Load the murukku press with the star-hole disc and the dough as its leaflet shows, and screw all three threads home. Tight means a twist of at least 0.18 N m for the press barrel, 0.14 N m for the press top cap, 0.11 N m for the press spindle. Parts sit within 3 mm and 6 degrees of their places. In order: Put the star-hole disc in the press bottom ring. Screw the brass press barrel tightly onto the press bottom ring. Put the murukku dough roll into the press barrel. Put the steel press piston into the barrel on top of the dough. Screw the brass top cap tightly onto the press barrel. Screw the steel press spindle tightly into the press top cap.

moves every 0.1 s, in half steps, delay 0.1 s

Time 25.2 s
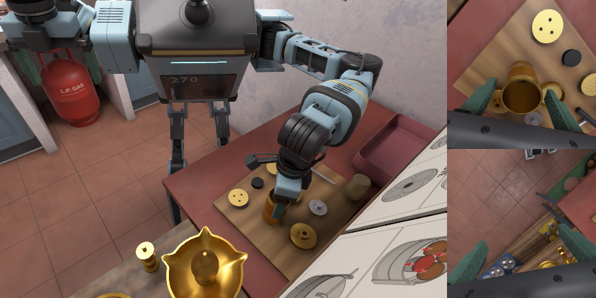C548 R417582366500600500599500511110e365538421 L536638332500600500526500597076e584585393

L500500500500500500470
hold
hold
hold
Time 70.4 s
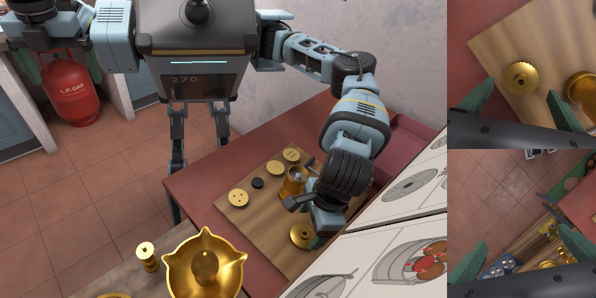C548 R417581366500600500599500511110e365538421 L553646318500600500498500600082e580584391

hold
hold
hold
L500522500
L499542498
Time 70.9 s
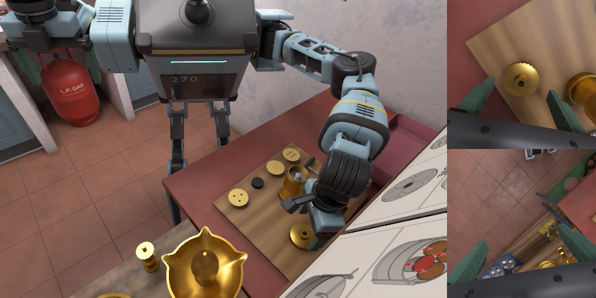C548 R417582366500600500599500511110e365538421 L553647318500600500498500600082e580585391

L499546498
L499536498
L500520500
hold
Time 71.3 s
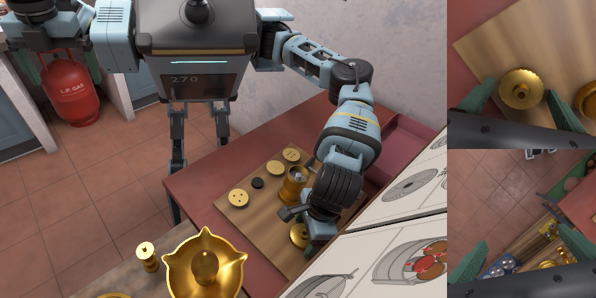C548 R417582366500600500599500511110e365538421 L553656318500600500498500600082e580589390

hold
L500498500500500500474
hold
L500500500
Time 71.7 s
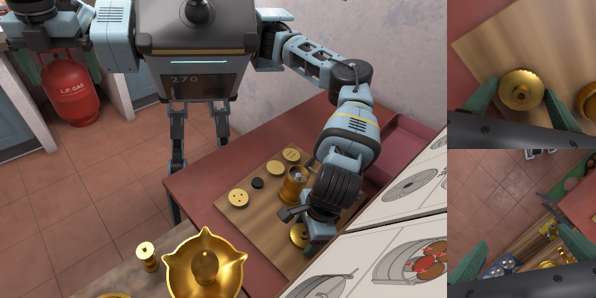C548 R417582366500600500599500511110e365538421 L553656318500600500498500600067e580590390

hold
L498496501
L498474501
L500444500
L499414506500498500500e499456506
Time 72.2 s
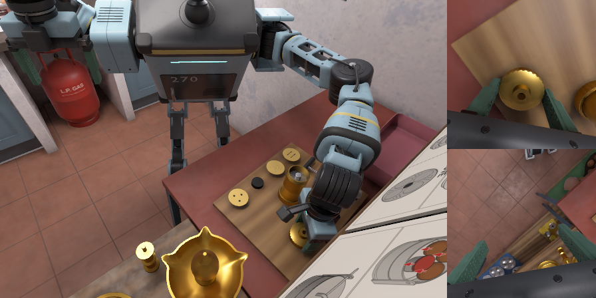C548 R417582366500600500599500511110e365538421 L553654318500600500498500600066e580589390

L499400514500494500500e504442515
L495400532500488500500
L495412553503480500500
L493428573501472502500
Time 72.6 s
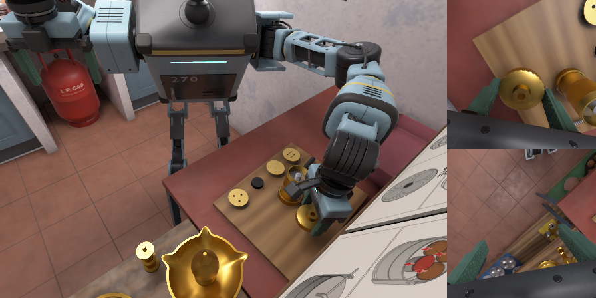C548 R417582366500600500599500511110e365538421 L553634322500600500493500600066e582578393

L492448587501466502500
L491460590501464502500e551470556
L492470584501466502500e543474552
L492492563502476499500e529486535
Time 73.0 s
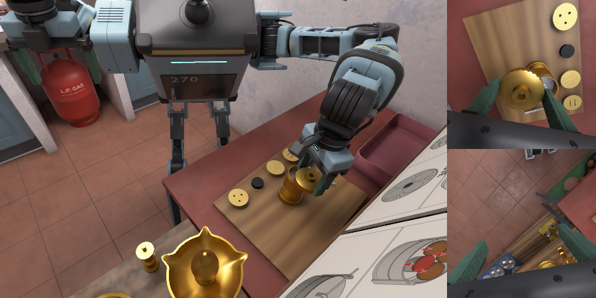C548 R417582366500600500599500511110e365538421 L552621339500600499470500595066e593570404

L495514538503486500500e517500517
L499514514
L500506503500498500500
hold
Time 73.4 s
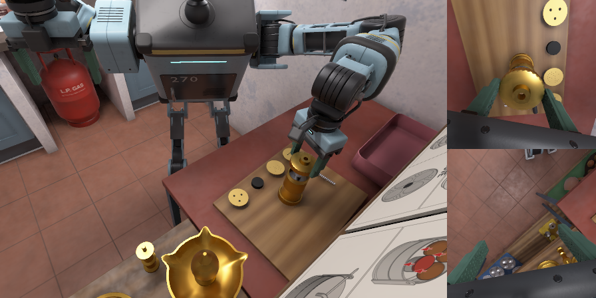C548 R417582366500600500599500511110e365538421 L551622348500600500458500591066e598569410

L498498501500500500500
L500502500
L500518500
L500534500
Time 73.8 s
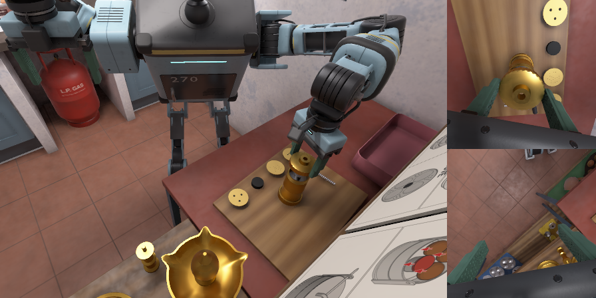C548 R417582366500600500599500511110e365538421 L551622348500600500458500591066e598569410

L501534502
L503526500
L500520500
L500520500500508500500
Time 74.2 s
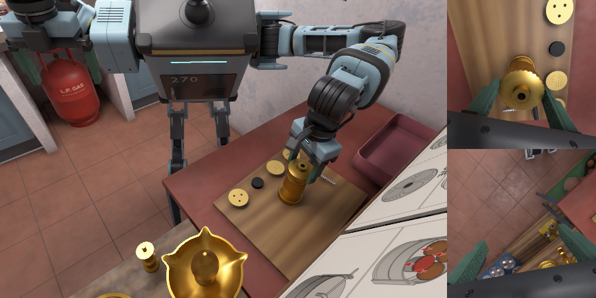C548 R417582366500600500599500511110e365538421 L551629348500600500458500591066e599572409

L500514500500548500500
L503508500499592498500e503508500
L503508500499612498500e502506499
L503508500500614497500
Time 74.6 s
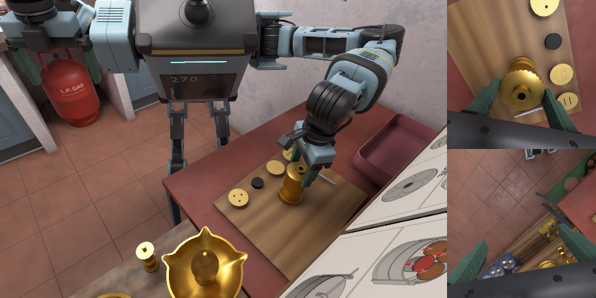C548 R417582366500600500599500511110e365538421 L551631348499600500492500600066e600574409

L503508500500616497500
L501508502499616498500e503516497
L501508502499616498500e502508499
L501508502499616498500e503514497
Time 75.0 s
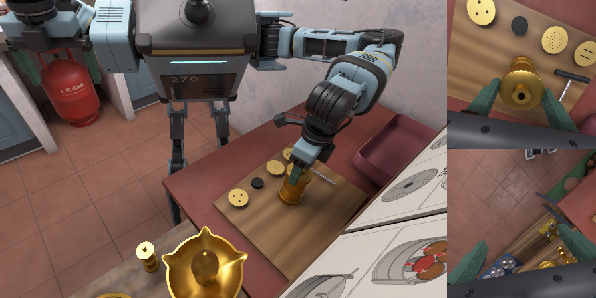C548 R417582366500600500599500511110e365538421 L551631348500600500563500577066e600576408

L501508502499616498500e504516499
L501508502500616497500e502510499
L503508503500616497500e500510497
L503508503500616497500e502510499
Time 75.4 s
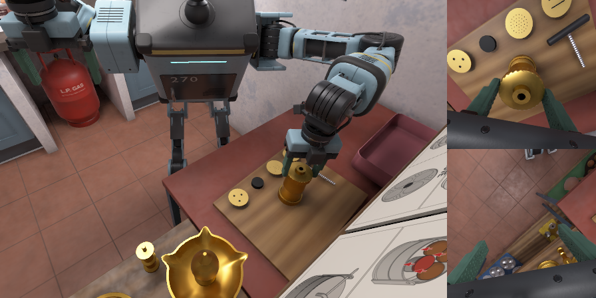C548 R417582366500600500599500511110e365538421 L550631348500600499599500490066e601578408

L503508503500616497500e500510497
L503506503500616497500e502514496
L503506503500616497500
L503506503500616497500e502510499
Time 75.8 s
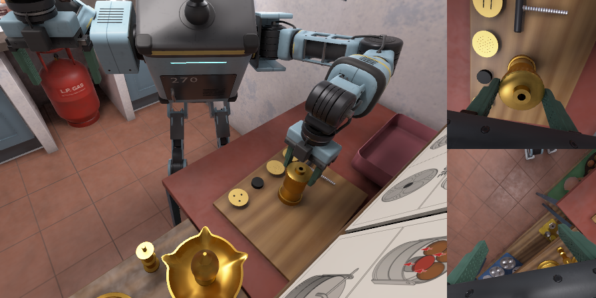C548 R417581366500600500599500511110e365538421 L550631348499600499556500417066e601581407

L503506503500616497500
L503506503499616498500e502510499
L503506503499616498500
L503506503499616498500e501504502
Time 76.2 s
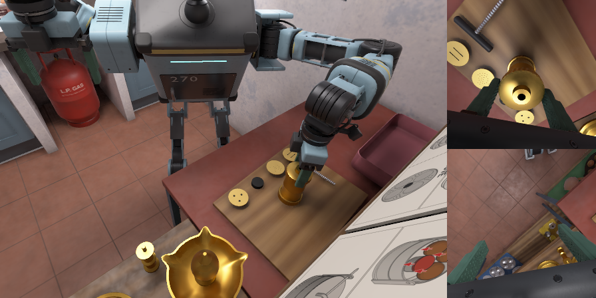C548 R417581366500600500599500511110e365537421 L550631348499600500472500404066e601583407

L503506500499616498500
L503506500499616498500
L504506502499616498500e503508500
L504506502499614498500
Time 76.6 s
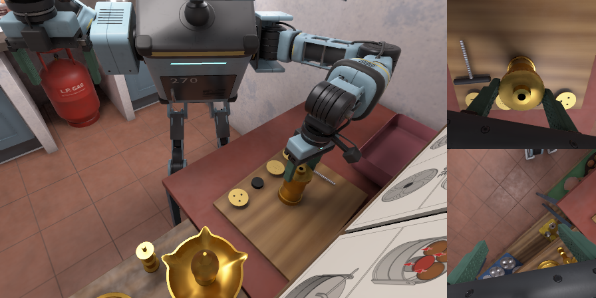C548 R417582366500600500599500511110e366539421 L550631348500600500408500460066e601585406

L504506502499616498500e503510500
L504506502500608497500
L504506502502568499500
L504506502502524499500
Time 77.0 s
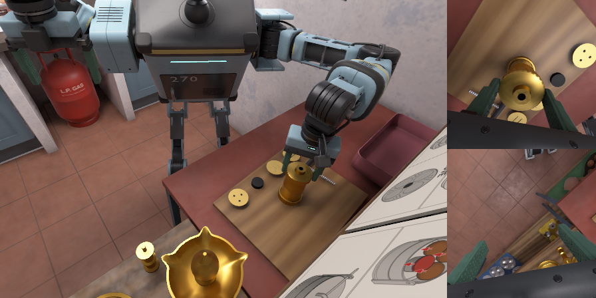C548 R417582366500600500599500511110e365538421 L550631348500600500410500543066e601586406

hold
hold
L504504502502500499514
L504500502502492499512e500490503
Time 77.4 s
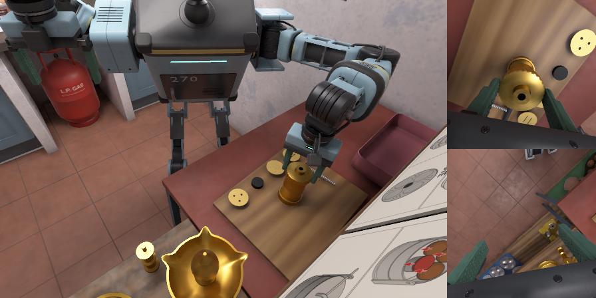C548 R417582366500600500599500511110e365538421 L550631348500600500415500552066e601586406

L504500502502450499500e500486503
L500496500500406500500
L497498500501388502500
L497502500501384502500e498492501
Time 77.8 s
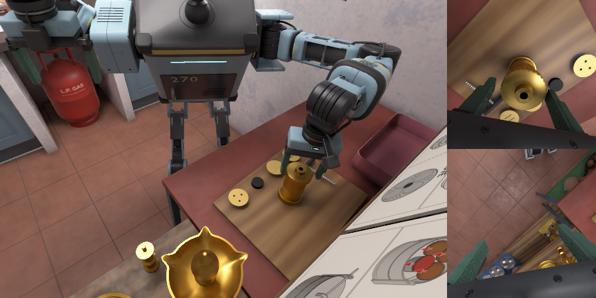C548 R417581366500600500599500511110e365538421 L551631349500600500402500518078e601585407

L499500498500384500500
L500498500500384500500
L500498500501384502500e501494502
L500502500501382502500
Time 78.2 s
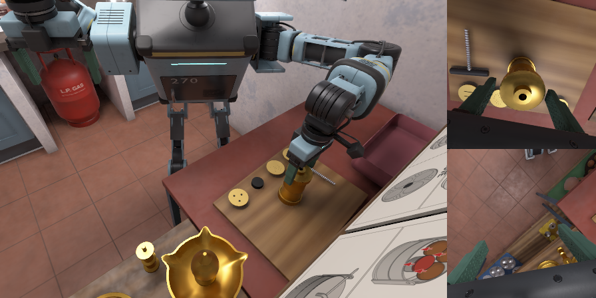C548 R417582366500600500599500511110e366539421 L551631349500600500432500427078e601584407

L502502499501384502500e498488501
L500504500501384502500
L499496498501384502500
L500498500501384502500e498490501
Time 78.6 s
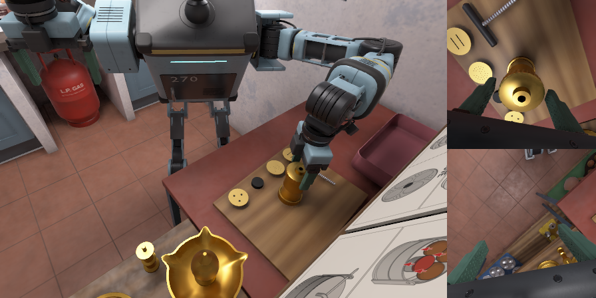C548 R417582366500600500599500511110e365538421 L551631348500600500514500401078e601582407

L501500502501384502500
L500500500501384502500e498490501
L500500500501384502500
L500500500501384502500e498490501
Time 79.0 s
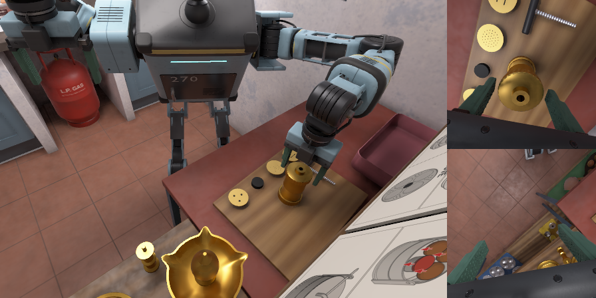C548 R417581366500600500599500511110e365538421 L551631348500600500585500448078e601580408

L500500500501384502500
L500500500501384502500e496484501
L500500500501384502500
L500500500501384502500
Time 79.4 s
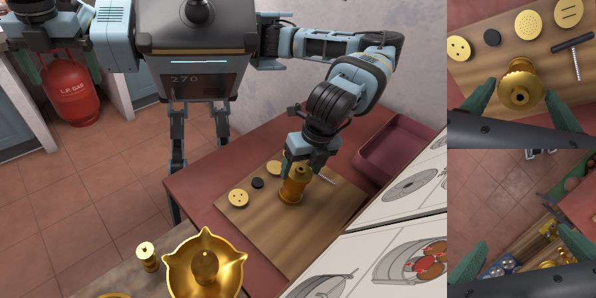C548 R417582366500600500599500511110e365538421 L551631348500600500594500533078e601577408

L500500500501384502500e497492500
L500500500501384502500
L498500501501384502500e496486501
L500502500501384502500
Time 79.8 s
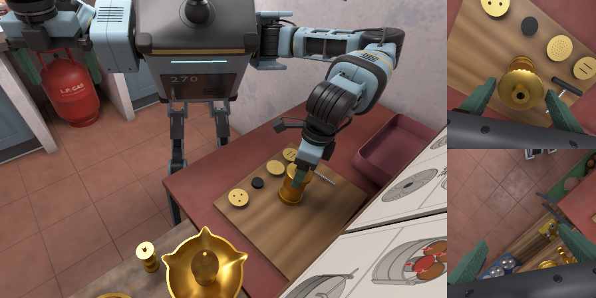C548 R417582366500600500599500511110e365538421 L551631348500600500534500594078e600576408

L500498500500384500500e494482502
L500500500501390502500
L500500500501432502500
L500500500500476500500
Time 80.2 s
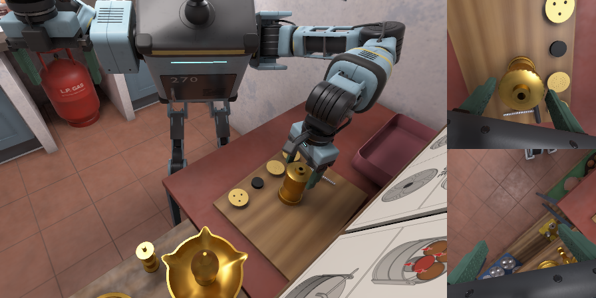C548 R417582366500600500599500511110e365538421 L551631348500600500455500589078e599572409

hold
hold
L500500500500502500478
hold
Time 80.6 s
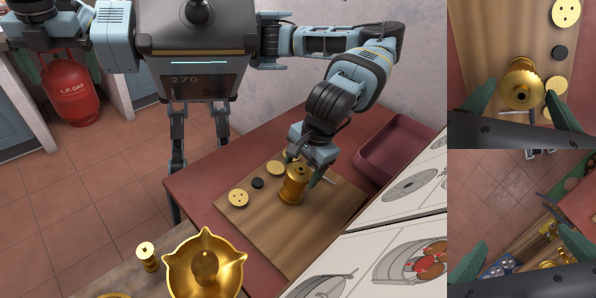C548 R417582366500600500599500511110e365538421 L551631348500600500451500587078e599572409

hold
hold
L500500500500508500500
L500504500500548500500
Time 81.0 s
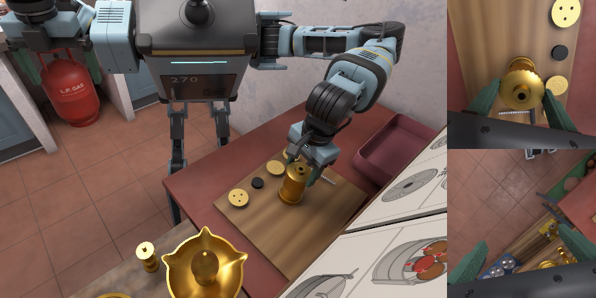C548 R417582366500600500599500511110e365538421 L551631348500600500452500588066e599572409

L500508500499592498500e503512497
L500508500499614498500e503512497
L500510500499618498500e503514497
L501510502499618498500e504514499
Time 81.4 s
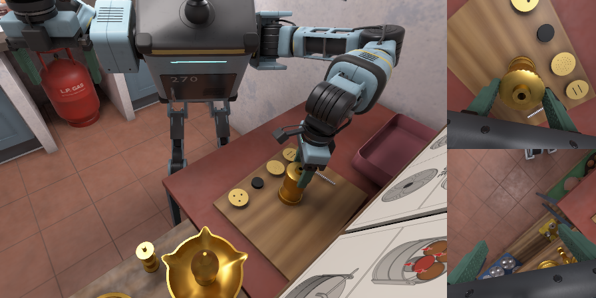C548 R417581366500600500599500511110e365538421 L551631348500600500508500600066e600574408

L500508503499618498500e504514499
L500508503500618497500e503514497
L500508503500618497500e503516497
L501508504502618499500e502510499
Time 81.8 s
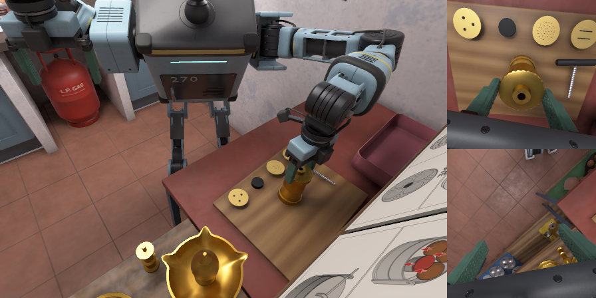C548 R417582366500600500599500511110e365538421 L551631348500600499588500547066e600577408

L503508503502618499500e503510500
L503508503500616497500e504516499
L503508503500618497500e502516496
L503508503500618497500e500508497
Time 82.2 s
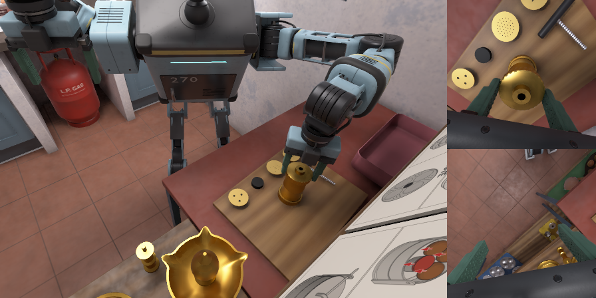C548 R417581366500600500599500511110e365538421 L550631348499600499592501461066e601579408

L504508502499618496500e500510497
L504508502499618496500e502510499
L504508502499616496500e502510499
L504508502497618497500e502510499
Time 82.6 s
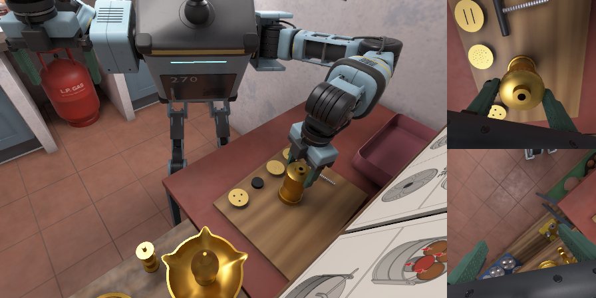C548 R417582366500600500599500511110e365538421 L550632348499600500538500408066e601581407

L504508502499618498500e503510500
L504508502499616498500e503510500
L503508500499618498500e502510499
L503508500499618498500e502510499
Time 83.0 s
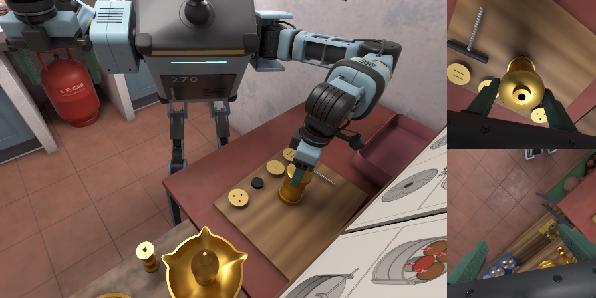C548 R417582366500600500599500511110e365538421 L550632348500600500443500418066e601583407

L503508500499618498500e503510500
L503506500499616498500e503512500
L503506500499616498500
L503506500499618498500e503510500
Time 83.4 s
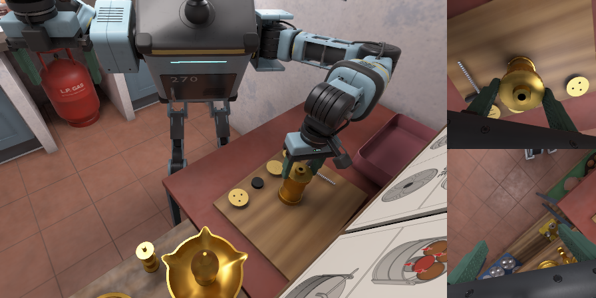C548 R417582366500600500599500511110e365538421 L550632348500600500400500493065e601584406

L503506500499610498500
L503506500499568498500
L503506500502524499500
hold
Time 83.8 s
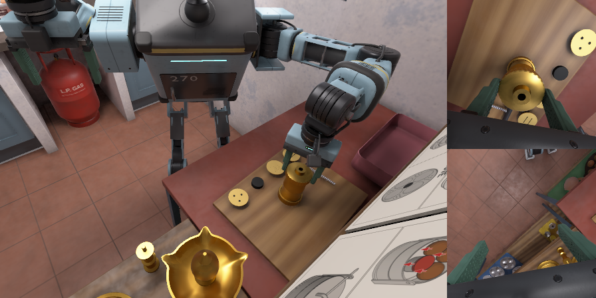C548 R417582366500600500599500511110e365537421 L550632348499600500415500552065e601586406

hold
L503504500499500498514
L503500500500492500512
L500498500500450500500e498490501
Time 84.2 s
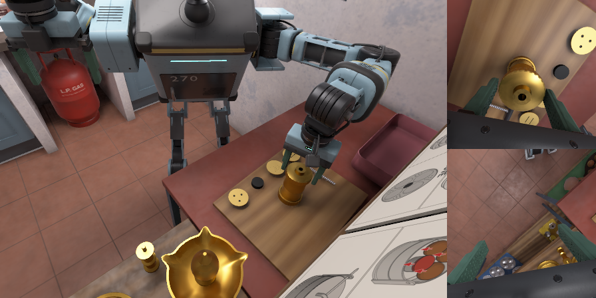C548 R417582366500600500599500511110e365537421 L551632348500600500416500554077e601586406

L500498500500406500500
L500498500501386502500e498488501
L500498500501382502500
L500500500501384502500
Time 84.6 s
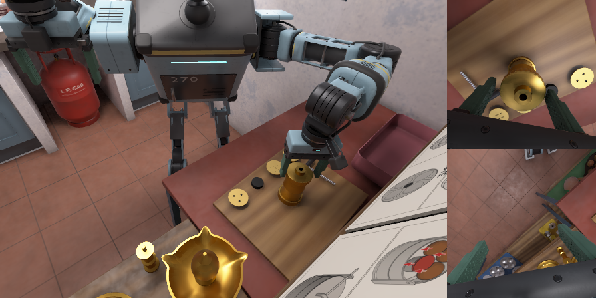C548 R417582366500600500599500511110e365538421 L551632348500600500401500487077e601584407

L500500500501384502500e500492503
L500500500501382502500
L499500498502382499500
L499498498503382500500e497488500
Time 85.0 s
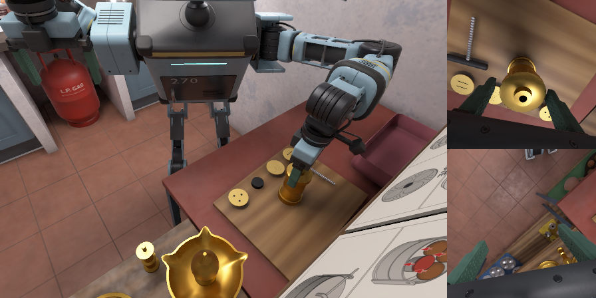C548 R417582366500600500599500511110e366539421 L551632348500600500448500415077e601583407

L500500500501384502500
L501500502500382500500
L501504502501382502500e500490503
L500500500501384502500
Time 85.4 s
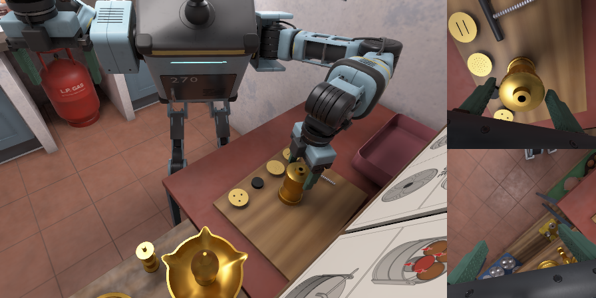C548 R417582366500600500599500511110e365538421 L551632349500600500534500406077e601582407

L500498500501382502500
L500500500501382502500
L500500500501382502500e498490501
L500500500501384502500
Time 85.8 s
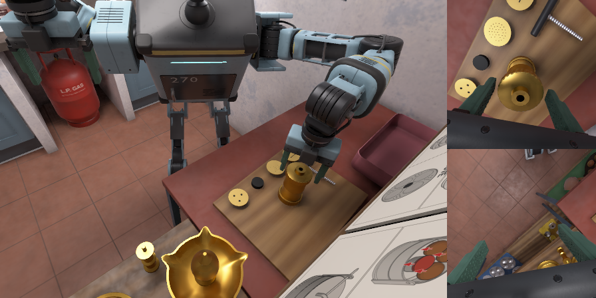C548 R417582366500600500599500511110e365538421 L551632348500600500590500457077e601580408

L500500500501384502500e497484503
L500502500501384502500
L499500498500382500500
L497500500501382502500e496486501
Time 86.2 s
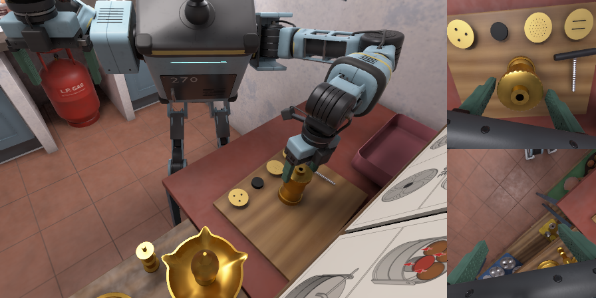C548 R417582366500600500599500511110e365538421 L551632348500600500585500553077e600577408

L500498500501382502500
L500498500501382502500
L500500500501382502500e497486503
L500502500501382502500
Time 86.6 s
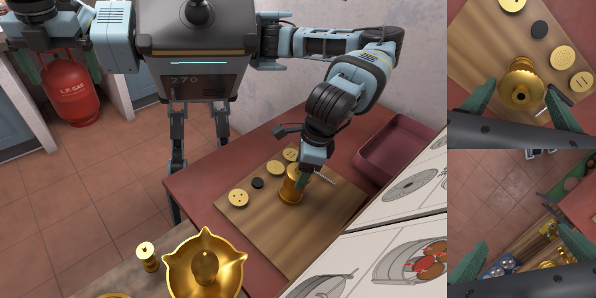C548 R417582366500600500599500511110e365538421 L551632348500600500512500599077e600575408

L500500500500392500500
L501500502500432500500
L500500500
hold
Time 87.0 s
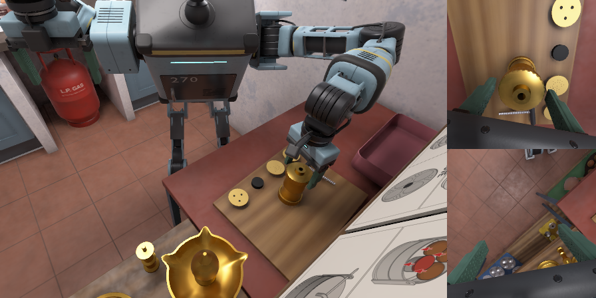C548 R417582366500600500599500511110e365538421 L551632348500600500451500587077e599573409

hold
L500500500500500500478
hold
hold
hold
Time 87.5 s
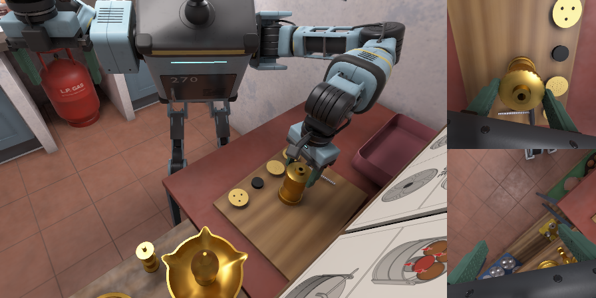C548 R417582366500600500599500511110e365538421 L551632348500600500450500587066e599573409

L500500500500508500500
L500504500500550500500e500500500
L500508500499594498500
L500508500499614498500
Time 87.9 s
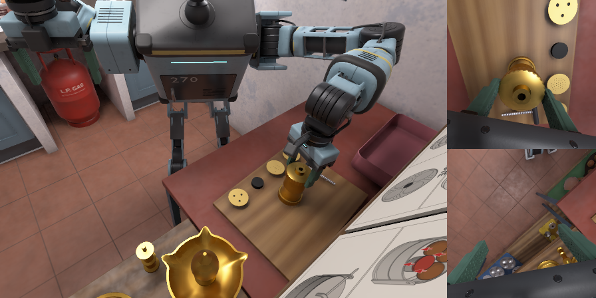C548 R417582366500600500599500511110e365538421 L551632348500600500465500594066e599573409

L500508500499618498500e503514497
L501508502499618498500e503512497
L500508503499618498500e503512497
L501508502499618498500e503514497
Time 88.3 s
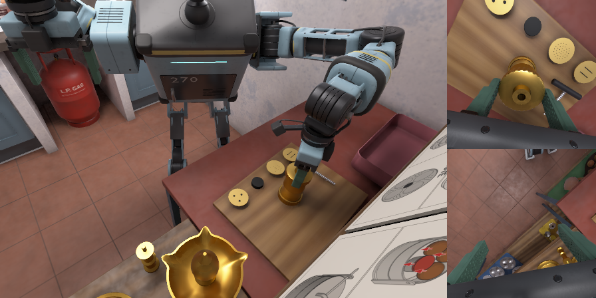C548 R417582366500600500599500511110e365538421 L551632348500600500539500592066e600575408

L501508502500618497500e503516497
L500508503502618499500e502516496
L501508504502618499500e502510499
L503508503500618497500e503510500
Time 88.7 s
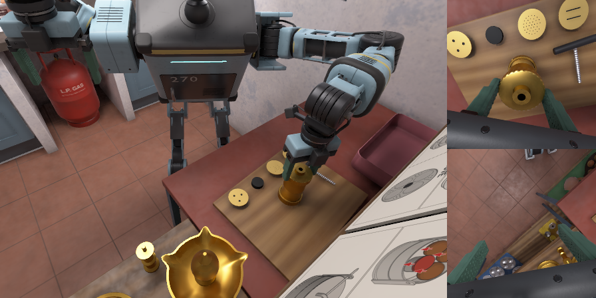C548 R417582366500600500599500511110e365538421 L550632348500600499596500527066e601578408

L503508503500618497500e503516497
L503508503500618497500e502510499
L504508502500618497500
L504508502499618496500
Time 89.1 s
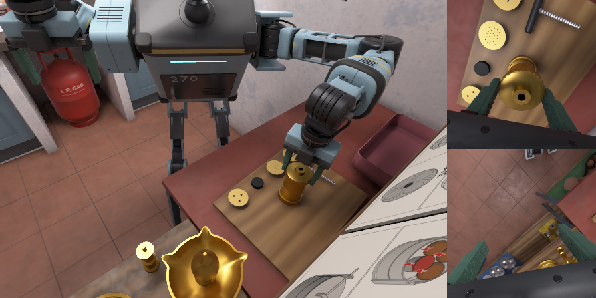C548 R417582366500600500599500511110e365538421 L550632348499600500575501434066e601580407

L504508502497618497500e503508500
L504508502497618497500e503508500
L504508502497618497500e503508500
L503508500499618498500e503510500
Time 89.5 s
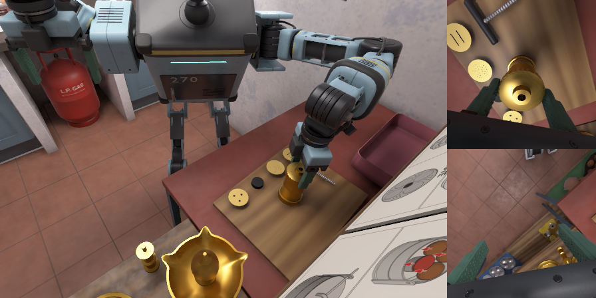C548 R417581366500600500599500511110e365538421 L550632348499600500495500400066e601582407

L503508500499618498500e502512499
L503508500499618498500e503512500
L503506500499618498500e503510500
L503506500499618498500
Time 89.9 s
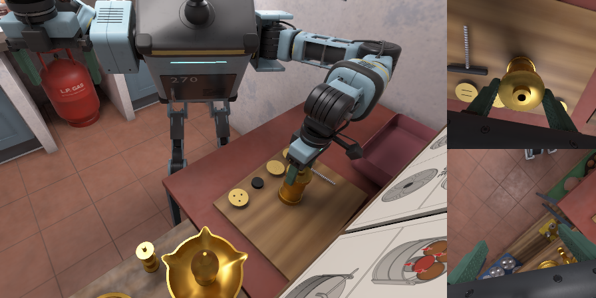C548 R417582366500600500599500511110e365538421 L550632348500600500419500441066e601584407

L503506500499618498500e503510500
L503506500499618498500
L503506500499610498500e500506500
L503506500500568497500
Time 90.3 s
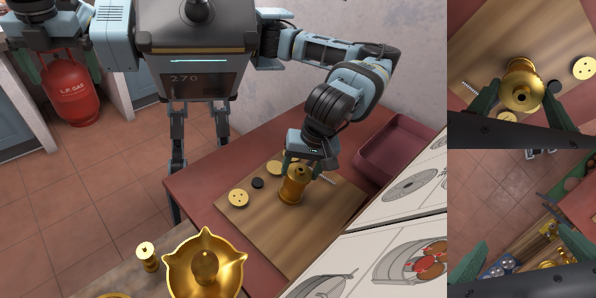C548 R417581366500600500599500511110e365537421 L550632348499600500403500526066e601586407

L503506500500524497500
hold
hold
L503502500500500500514
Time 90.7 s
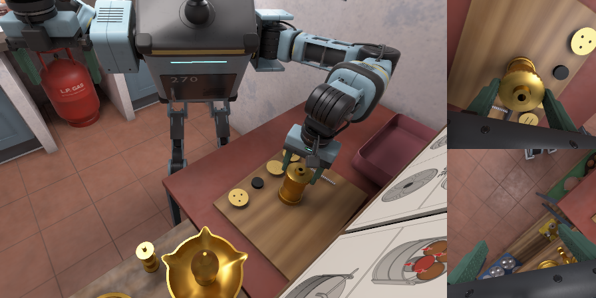C548 R417581366500600500599500511110e365538421 L550632348499600500416500554066e601586406

L503500500500494500512
L502500499502458499500
L500500500502418499500e497490500
L498508501500402500500
